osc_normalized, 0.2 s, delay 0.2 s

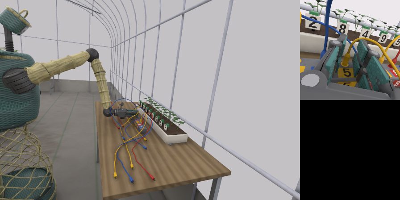R 781 -496 78, 78 -63 -1, -63 -78 -1, 23. Base. Camera -38 -1442 498, 70 68 -23, 71 -69 10

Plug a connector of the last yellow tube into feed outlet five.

[-0.122, 0.097, 0.036, 0.006, 0.015, 0.000, 0.58, 0.000, 0.000, 0.000]
